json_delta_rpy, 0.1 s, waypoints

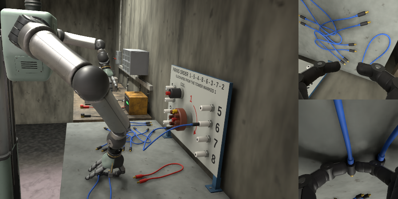R 365 -195 2, -4 41 -91, -99 12 9, 9, tips 0 -10 128, 23 97 134, 0 17 129, -23 89 140. L 442 428 256, 20 -34 -92, 1 94 -35, 24, tips 0 22 129, 23 -103 129, 0 -20 130, -23 -103 129. Base. Camera 224 -1206 602, 28 93 -23, 96 -27 6

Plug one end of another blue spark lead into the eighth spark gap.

{"right": {"position": {"x": 6.9, "y": -0.3, "z": -0.6}, "rotation": {"roll": -0.6, "pitch": -0.9, "yaw": -0.3}, "grip": 0.00, "thumb": {"thumb_x": 0.0, "thumb_y": 15.8, "thumb_z": -12.3}, "index": {"index_x": 0.0, "index_y": -7.6, "index_z": 5.6}, "middle": {"middle_x": 0.0, "middle_y": -26.1, "middle_z": -17.4}, "ring": {"ring_x": 0.0, "ring_y": -6.0, "ring_z": 3.5}}, "left": {"position": {"x": 0.4, "y": -0.4, "z": 0.0}, "rotation": {"roll": 0.2, "pitch": -0.1, "yaw": -0.2}, "grip": 0.20, "thumb": {"thumb_x": 0.0, "thumb_y": -0.3, "thumb_z": -0.1}, "index": {"index_x": 0.0, "index_y": -1.1, "index_z": -0.2}, "middle": {"middle_x": 0.0, "middle_y": 0.2, "middle_z": 0.2}, "ring": {"ring_x": 0.0, "ring_y": -1.1, "ring_z": -0.2}}, "base": {"forward": 0.0, "left": 0.2, "turn_left": 0.0}}
